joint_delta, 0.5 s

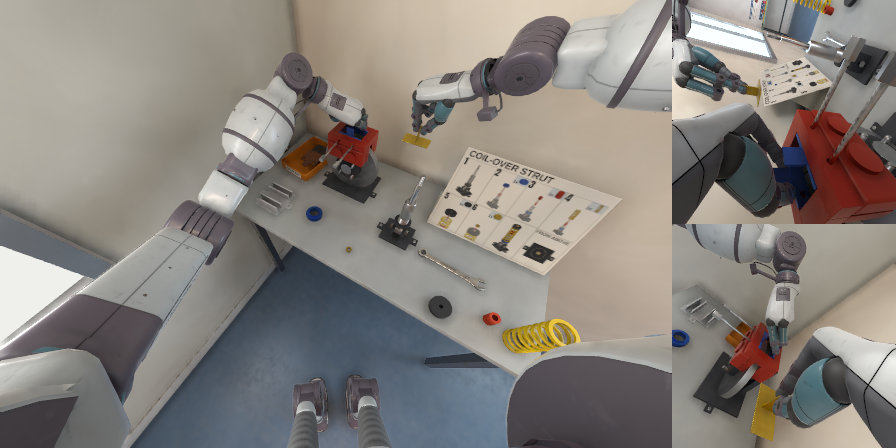R joints -36 116 43 117 77 -27 8, 686 -272 349, 27 -6 -96, 67 73 14, 0, tips 22 48 153, 25 66 156, 9 55 83. L joints 68 11 -36 77 79 -73 -100, 822 -120 273, 54 -43 -73, 56 83 -8, 9, tips 19 -37 152, 24 -77 154, 9 -56 79. Torso joints 518. Base. Camera 155 -4 717, 54 -4 -84, -7 -100 0

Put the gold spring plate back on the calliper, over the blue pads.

R503499501502500498500500t502506499i501495499m500500500 L508499499500501489509501t500501500i500499500m500500500 B500500500
